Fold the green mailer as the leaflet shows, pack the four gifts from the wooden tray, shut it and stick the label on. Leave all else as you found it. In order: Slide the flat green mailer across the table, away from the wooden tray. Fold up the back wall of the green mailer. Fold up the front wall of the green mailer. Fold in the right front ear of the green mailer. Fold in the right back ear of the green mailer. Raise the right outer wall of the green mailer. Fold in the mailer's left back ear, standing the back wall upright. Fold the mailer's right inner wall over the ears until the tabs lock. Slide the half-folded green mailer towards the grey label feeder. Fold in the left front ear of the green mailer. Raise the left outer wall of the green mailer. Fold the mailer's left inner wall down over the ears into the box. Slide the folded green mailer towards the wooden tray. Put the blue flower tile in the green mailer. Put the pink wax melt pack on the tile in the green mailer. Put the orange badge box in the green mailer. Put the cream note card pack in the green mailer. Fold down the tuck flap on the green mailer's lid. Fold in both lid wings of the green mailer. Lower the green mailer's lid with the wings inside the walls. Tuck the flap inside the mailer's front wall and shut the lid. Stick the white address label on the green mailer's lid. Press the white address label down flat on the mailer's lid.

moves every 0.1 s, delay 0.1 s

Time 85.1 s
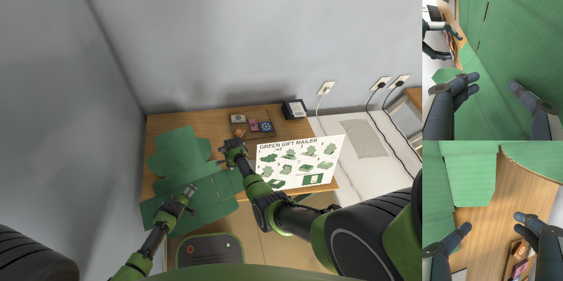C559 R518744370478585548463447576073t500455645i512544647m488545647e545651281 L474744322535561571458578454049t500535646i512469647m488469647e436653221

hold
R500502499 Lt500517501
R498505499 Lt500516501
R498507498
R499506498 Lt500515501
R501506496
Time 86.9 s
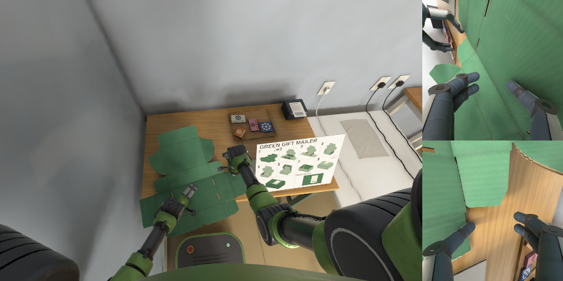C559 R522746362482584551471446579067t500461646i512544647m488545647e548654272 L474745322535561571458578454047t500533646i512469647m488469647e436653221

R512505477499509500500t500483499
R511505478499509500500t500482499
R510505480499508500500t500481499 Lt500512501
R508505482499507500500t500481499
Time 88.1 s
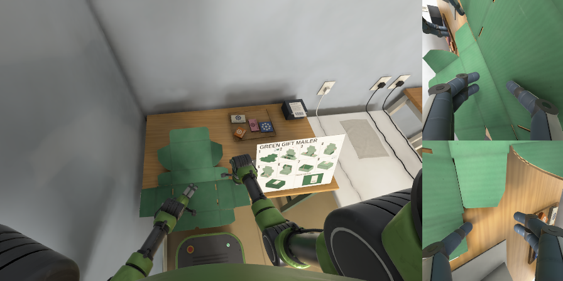C559 R530746351493584554487446583072t500456645i512544647m488545647e551656260 L474745322536560571458579455046t500532646i512469647m488469647e436653221

Rt500480498
R501504495t500495501i500496500m500496500
R501494495499498501500t500510501i500488500m500488500 L501502500
R501483491499497501500t500511500i500488500m500488500 L501500500500502500500
R502478477501498501500t500503500i500498500m500498500 L500498499499508500500
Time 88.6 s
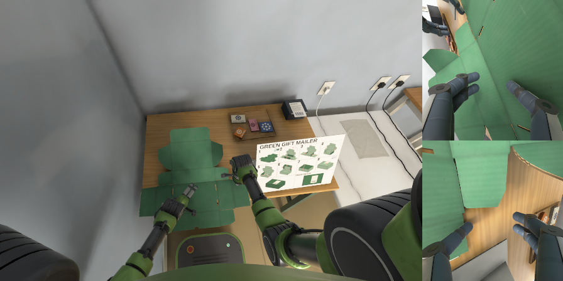C559 R530746351493585553488447584069t500457645i512543647m488543647e552656259 L474745322536560571458579455046t500532646i512469647m488469647e436653221

R502482458503500501500t500515497i500490498m500490498 L500497498498516500500
R502489442504501501500t500504500i500497500m500497500 L499497498497521500500t500509501
R500492435505502501500t500510498i500492499m500492499 L499496497497524501500t500507500
R496494434505502501500t500497501i500500501m500500501 L498495497496525501500t500505500
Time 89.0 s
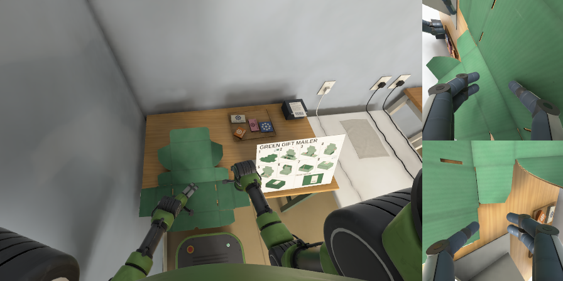C559 R530740338491584554487445583044t500470645i512531646m488531646e555655244 L474744322545562565452578459051t500537647i512469647m488469647e437653220

R490496435505502501500 L497495498496525501500t500502500
R482497438504502501500t500496501 L495495502495524502500t500497500
R475498441504501501500i500501500 L492496506494523504500t500492499
R471499442504501501500 L489497509492523506500t500492499
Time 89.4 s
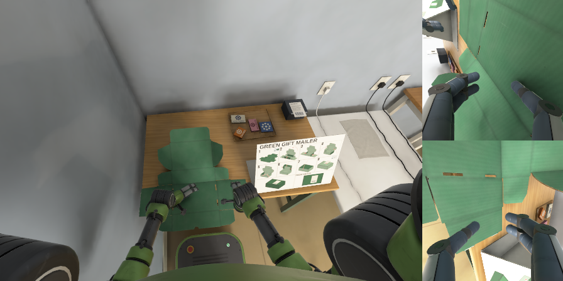C559 R528738318492580559489441580045t500468645i512530647m488531647e566651227 L474742322560565546441575471055t500541647i512469647m488469647e441654225

R469500443504501501500 L487498510492522507500t500494499
R468500444504501501500 L488499510492522507500
R468501446504501501500 L490502508492521506500
R464505450503501501500 L493508506494518505500
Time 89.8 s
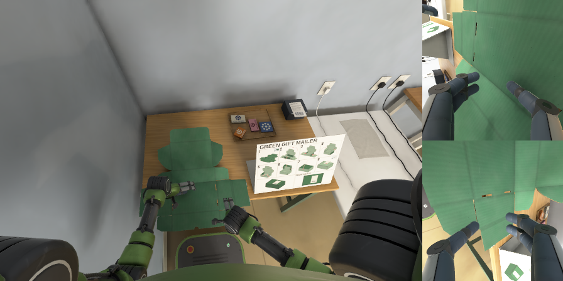C559 R517737298493577563491436577046t500468645i512531647m488531647e584648231 L470742324565572524430569482047t500533645i512469647m488469647e443656235

R460510456502501501500 L496514503495514503500
R457519467 L498517501
R459528477 L499515500499504501500
R468536488 L500510499
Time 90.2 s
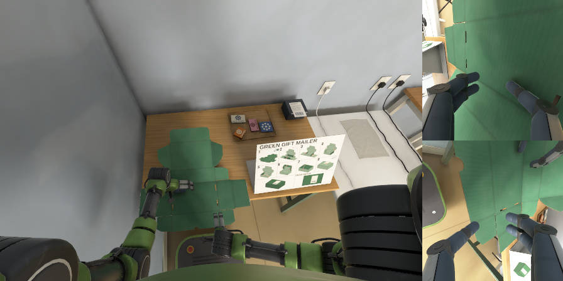C559 R505740283493575566493434574046t500468645i512531647m488531647e585650248 L468746325564576507424565491046t500532645i512469647m488469647e443656244

R480539497
R490530510 Lt500506502
R495516523 Lt500508502
R497493524 Lt500510503
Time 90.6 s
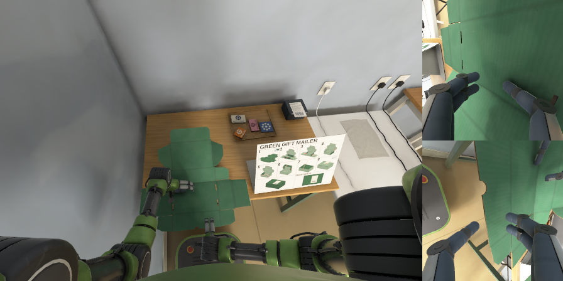C559 R497752282493575566493434574046t500468645i512531647m488531647e573654251 L468747326564577507424564492040t500526644i512469647m488469647e444656246

R498473519 Lt500511503
R499461516 Lt500513503
R498458518501500500500 L502504498t500514503
R497462526t500503500 Lt500515503
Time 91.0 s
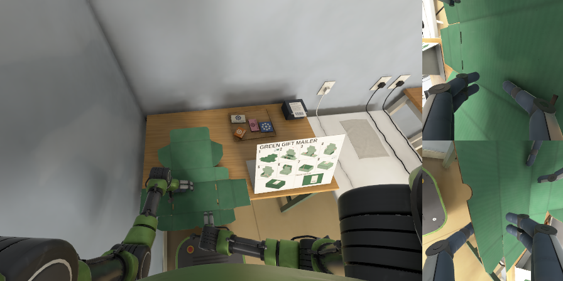C559 R496746289493575565493434575049t500465646i512531647m488531647e573653248 L468747326564577507423564492040t500526644i512469647m488469647e443656246

R495467533t500505500 Lt500517503
R495477540t500507499 Lt500519503
R494486544t500508499 Lt500521503
R493496545t500510499 Lt500522503
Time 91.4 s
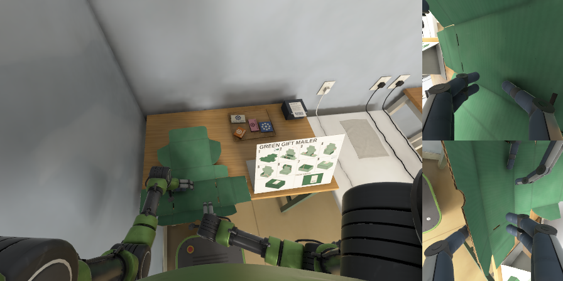C559 R495736298493575565492434575052t500462646i512531647m488531647e573653245 L468746327563577507423564493039t500525644i512469647m488469647e443656246

R495503540t500510499 Lt500523502
R502501514501497500500t500511499 Lt500523502
R511496485501493500500t500510498 Lt500523501
R523499466501489500500 Lt500524501
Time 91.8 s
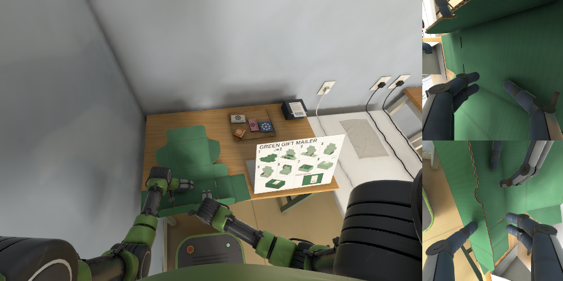C559 R494735310492575565492434575047t500466646i512531647m488531647e567654244 L468747327564577507424564493042t500528645i512469647m488469647e443656246

R533507461500488500500 Lt500525501
R542517467499487500500 Lt500526501
R544523474497488499500t500501500 Lt500526501
R533519483t500497501 Lt500526501
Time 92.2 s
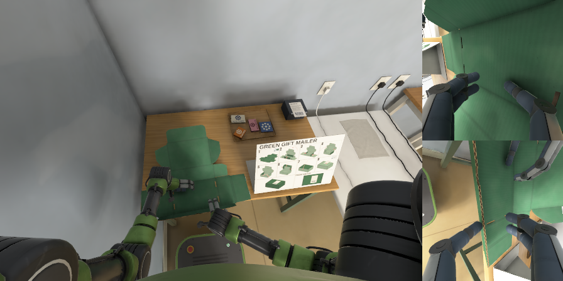C559 R501736300485575564484434574040t500473644i512531647m488531647e579651239 L468747327564577507424564493042t500529645i512469647m488469647e443656246

R517511491499496500500t500494501 Lt500527501
R505503497500498500500 Lt500527500
Lt500528500
hold
